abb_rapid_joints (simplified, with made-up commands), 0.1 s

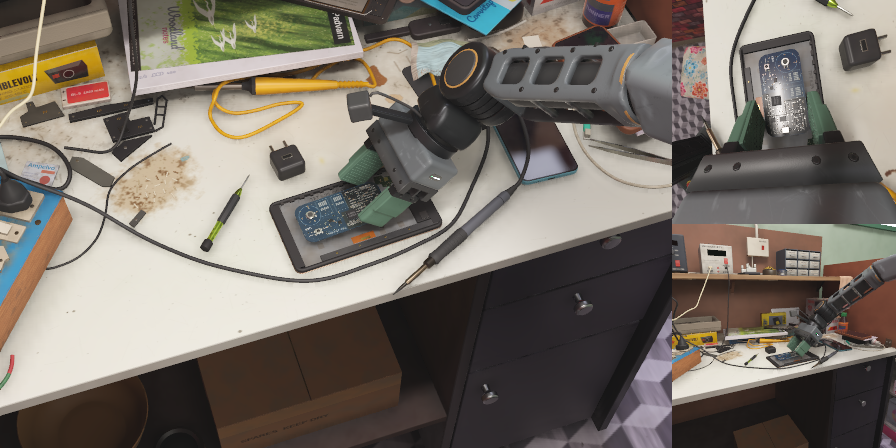R joints -70 53 75 59 50 73, 152 614 35, -52 47 -71, 67 74 0, 52. Torso joints 384. Camera -476 336 978, 50 25 -83, 45 -89 0
MoveAbsJ [-70.0,53.1,75.1,58.9,49.7,73.0], v10, fine, tool0;
g_MoveTo 52.3;
Set_torso [383.9];

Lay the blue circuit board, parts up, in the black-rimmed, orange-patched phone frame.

MoveAbsJ [-69.9,54.0,74.7,59.7,49.8,72.3], v40, fine, tool0;
g_MoveTo 49.7;
